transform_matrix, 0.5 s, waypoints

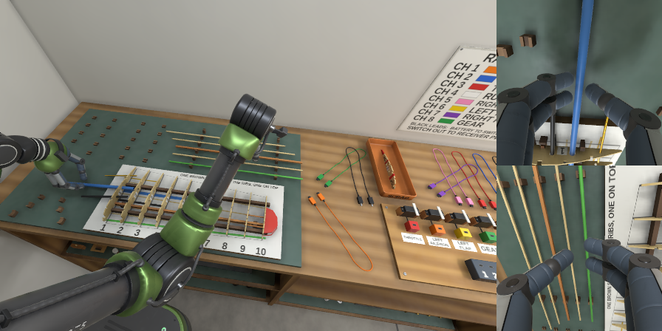R 663 -343 144, 13 3 -99, -97 -19 -13, 11, tips 0 -15 145, 12 13 146, -12 14 147. L 432 149 53, 2 -12 -99, 98 19 0, 12, tips 0 15 146, 12 -14 147, -12 -14 147. Base. Camera 224 -458 650, 59 17 -79, 33 -94 4
right matrix: 0.189 -0.973 0.130 0.663 -0.982 -0.187 0.028 -0.343 -0.003 -0.133 -0.991 0.144; gripper: 0.011; thumb: 0.000 -0.015 0.145; index: 0.012 0.013 0.146; middle: -0.012 0.014 0.147
left matrix: -0.188 0.982 0.022 0.432 0.975 0.189 -0.117 0.149 -0.119 0.000 -0.993 0.053; gripper: 0.012; thumb: 0.000 0.015 0.146; index: 0.012 -0.014 0.147; middle: -0.012 -0.014 0.147
base: 0.000 0.000 0.000

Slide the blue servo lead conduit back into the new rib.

right matrix: 0.189 -0.973 0.129 0.663 -0.982 -0.187 0.028 -0.343 -0.003 -0.132 -0.991 0.144
left matrix: -0.188 0.982 0.024 0.432 0.975 0.189 -0.117 0.149 -0.119 0.001 -0.993 0.037; middle: -0.012 -0.013 0.147
